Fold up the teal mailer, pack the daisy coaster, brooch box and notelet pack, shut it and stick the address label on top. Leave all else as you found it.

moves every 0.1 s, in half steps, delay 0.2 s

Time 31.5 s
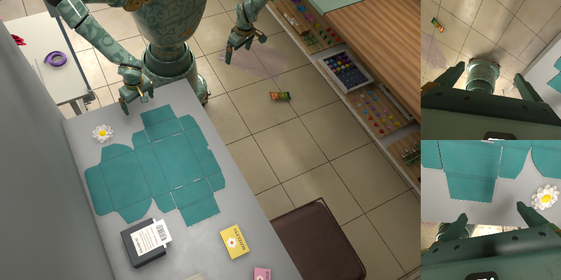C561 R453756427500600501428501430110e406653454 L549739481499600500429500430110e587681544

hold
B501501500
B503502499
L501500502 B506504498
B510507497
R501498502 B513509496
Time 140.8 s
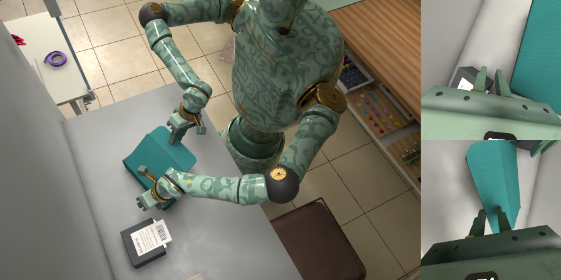C561 R490740379467590470433456441026e472673455 L460752332451587500567538564020e552679325

R496502501496498506500 L486564540514500486500
R489512500484494519500 L513556532515500483500
R485518500473492530500 L521534526512500487500
R487520499468496534500 L515516516506500493500
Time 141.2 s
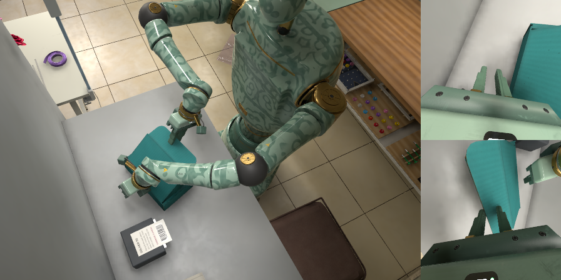C561 R490740379464587467435451441025e471674456 L451762343458591507569527567020e543690334

R492520497466498535500
R495520493466500535500 L503502501502500499500
R493520494466500535497
R492520490469500531508
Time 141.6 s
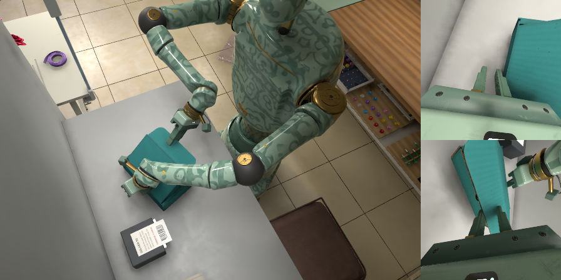C561 R487744378446566448453425454026e471682455 L453765346462592511570521568019e543691334

R493518492475500525500
R493510494486500514500
hold
hold
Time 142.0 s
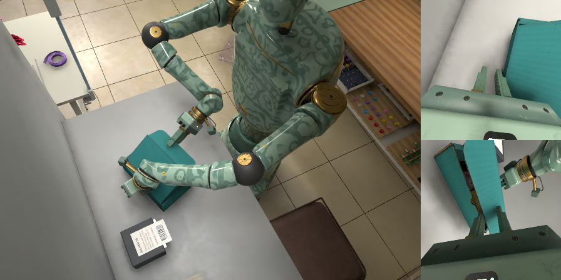C561 R487748377435541436470409472026e472693453 L453765346462592511570521568019e543691334

R497504497502500499490
hold
R495504498
R492506497501502497503
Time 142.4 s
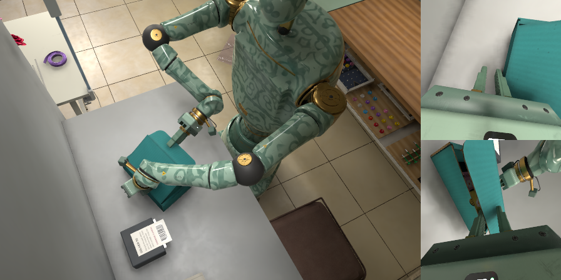C561 R487747377434540436472408472022e472693453 L453765345462592511570521568018e543691334

hold
R494504496
R497502497502500499511
R494506496500498500500e500490496
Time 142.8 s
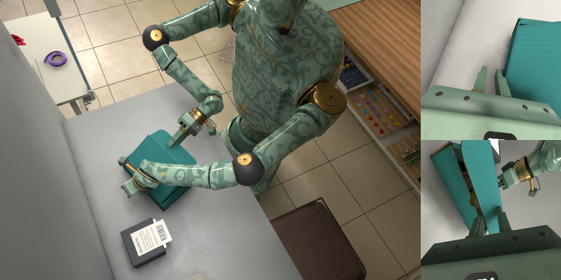C561 R486748377434540436471408473026e472693453 L453765346462592511570521568019e543691334

R492512497498496501500
R490514496499496503500
R489512494
R490510491509500490500
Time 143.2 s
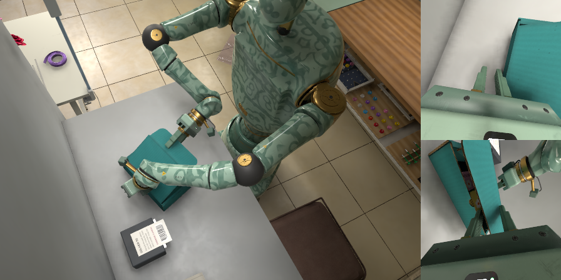C561 R485749376435539435472408473037e472693453 L453765346462592511571521568019e543691334

R493508492523500476500
R493506494531500469500
R496506495534500467500
R499512496526500474500
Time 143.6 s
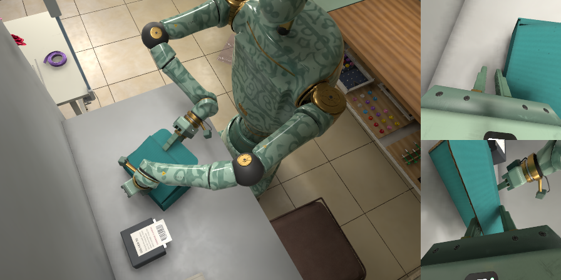C561 R483751375440552439464414463037e471686453 L453765346462592511570521568019e543691334

R500518500517500483500
R501526504509500490500e501500497
R504528505
R504532505
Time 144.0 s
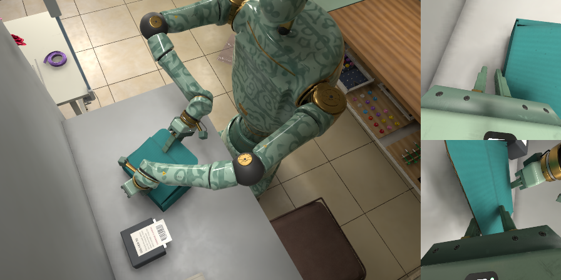C561 R484753376450570449451428451037e471681453 L453765345462592511570521568018e543691334

R504534505
R505530507
R507522506
R511502511
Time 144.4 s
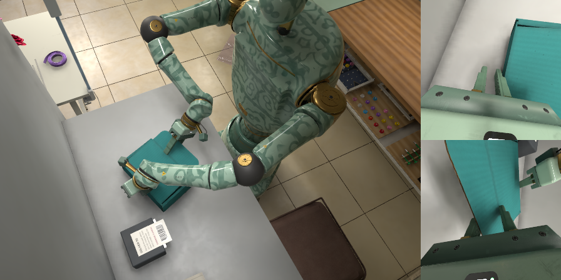C561 R486760377450570449451429450038e472686453 L453765345462592511570521568019e543691334

R517478517 L503500501
R511454511 L503468486
R499438498 L506434465498500501500
R488420485 L498430445488520509500
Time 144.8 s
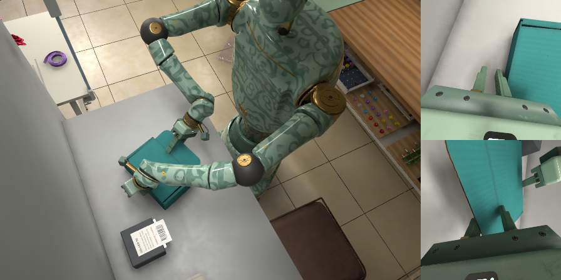C561 R488758380450570449450429450038e471683454 L453765346463592511571520568020e543690333

R477408475e503430512 L485450429475546518500e515492483
R454436456 L474474418466562524500e510514492
R437484439 L472490414464568527500
R450536451 L503496426463564532500
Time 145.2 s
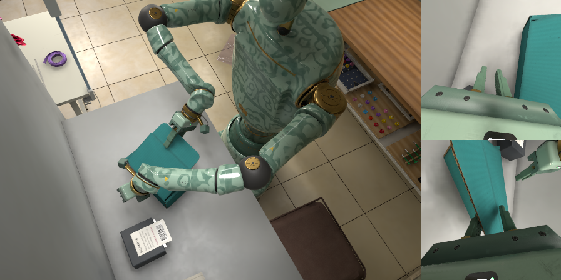C561 R484741375450571449450429450037e471672456 L451752332456589509581535547020e547688330

R479570478 L545492446467556537500
R499570496 L584484473477540539500
R504554500 L605484499486526536500e648498418
R501540502 L615488508491520536500e654500437
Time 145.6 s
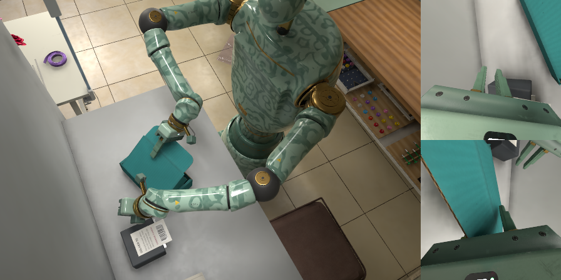C561 R475750367451571450450430450037e472681453 L455750318439578510579562498020e564693316

R501522502 L622496503493518542500
R501508502 L608502496497512540500
L564508492502504532500
L526514490508498525500
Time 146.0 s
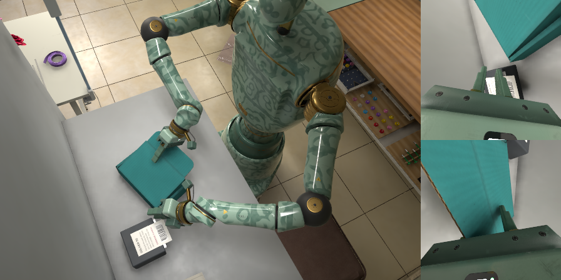C561 R476755367450570449451429450038e472685452 L480748318420558514556581483020e597695306

L513516489509494522500
L513514489507492523500
L513514489505494524500
L514514486505494524500
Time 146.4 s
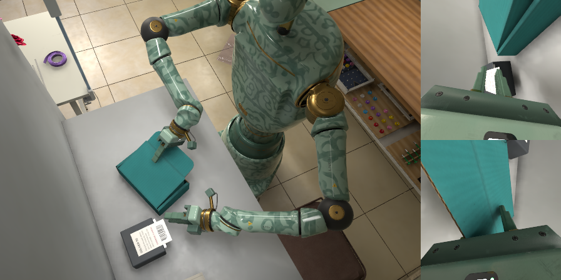C561 R476756367450570449451429450038e472685452 L487750315410541514540591488020e606705308

L514516481505492524500
L513518478506492526500
L512520476507492529500
L514520475508490527500
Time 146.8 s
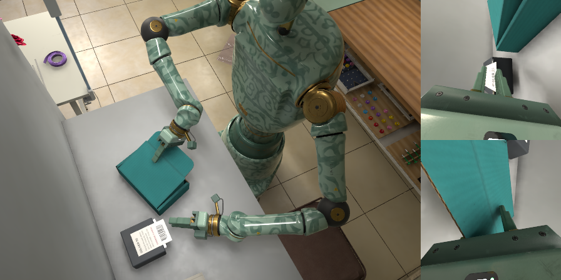C561 R476756367450570449451429450038e472685452 L490754311404524510524597494020e613728319

L511514485505494517500
hold
L498500501
hold
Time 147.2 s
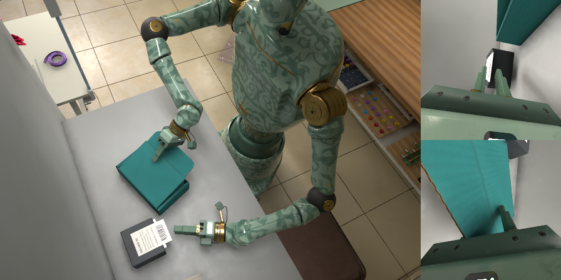C561 R476756367450570449451429450038e472685452 L493757306401509506509600499020e613742330

hold
hold
L498498501
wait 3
L498500501e497508510
Le492520523
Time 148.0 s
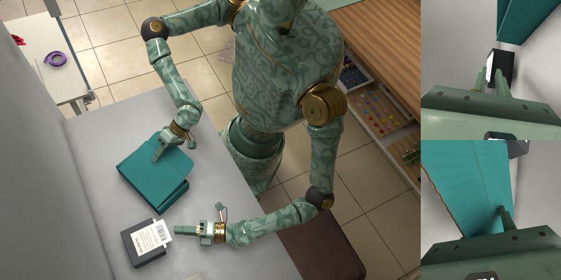C561 R476756367450570449451429450038e472685452 L492757306401508506508600499020e613742330

L499500503e488530535
Le484534541
Le479536545
R501502502 L498498501501498497500e478532543
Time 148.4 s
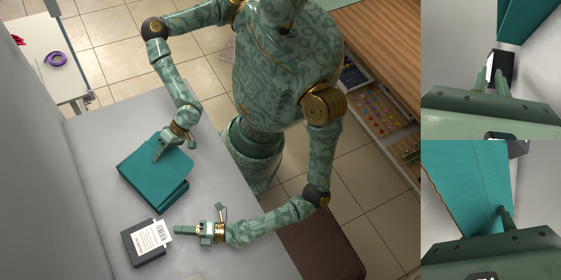C561 R476756367450570449451429450038e472685452 L492757306401508506508600499020e611747337

R507490508 L496484510507492486500e499506509
R515476516 L490470523516488474500e520476468
R518470519502498499500 L474462532519486471500e495480470
R517474515503498497500 L455462533519484473500e447504502
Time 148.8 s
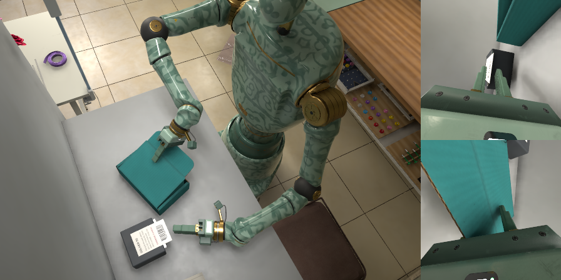C561 R477754368450570449451429450037e471683453 L491755308401515503516599504020e610749339

R511478513 L445464528519482471500e419510513
R512474515506500493500 L432464534524480463500e389496507
R517466517513500489500 L418464543529476454500e358476505
R519464520520500481500 L409480547532472451500e342458513
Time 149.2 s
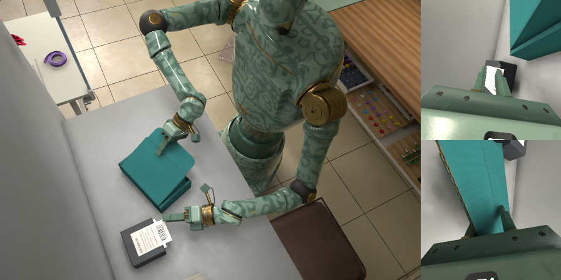C561 R480749372452572450450431448037e471678455 L481747315407537496535591520020e594749340

R519468520526500474500 L406508550531470449500e343444528
R513476512520500479500 L408528551530472451500e356434538
L416534548528476457500e372424542
L430534541524480463500
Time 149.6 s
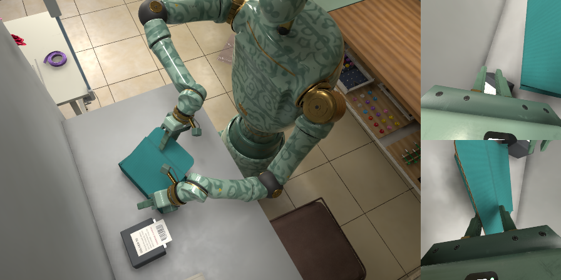C561 R484741375464585462441447439037e472669456 L461746326428569493558566548020e560737345

L442530534520484468500
L468542528518490476500
L494562522516496481500
L515566522518498484500
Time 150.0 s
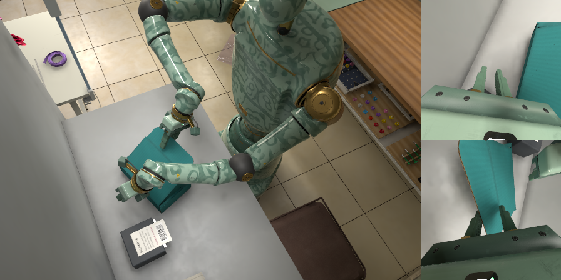C561 R484741376465586463440450438037e472668456 L446752335450586498565539565020e541720352

L527550530518498484500
L523530525513500489500
hold
R501498502
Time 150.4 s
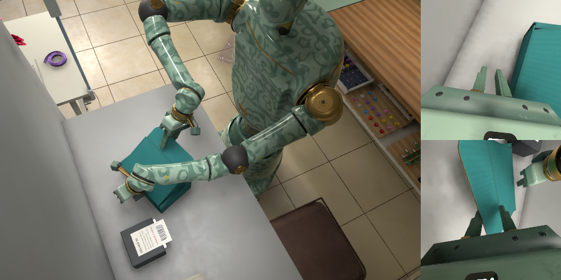C561 R484741375465586463440450438037e472668456 L449764340461592508568523570020e540720354

hold
hold
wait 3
L503500501
hold
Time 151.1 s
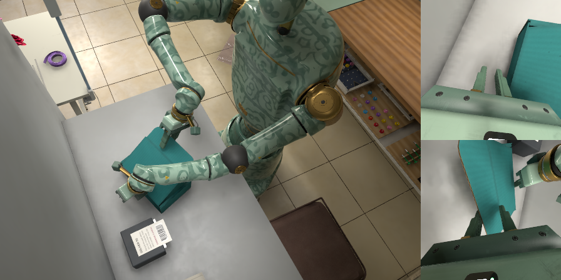C561 R484741376465586463440450438037e472668457 L449765341462592509568521570020e540720354

hold
R499500498484498515500 L502498499
R497500497466494528500
R499498498457494532500
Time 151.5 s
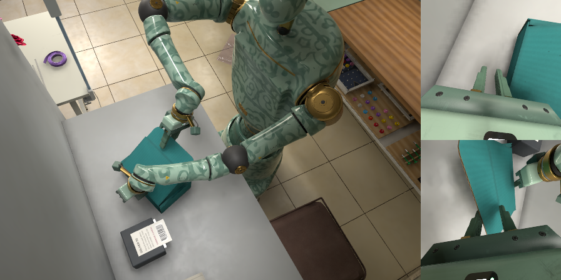C561 R483741375462583460442444440037e472669457 L449765341462592509568521570020e540721354

R499498498457494532500
R499498496457494532500
R499496496461494531500e495562504
R502496499474496521500
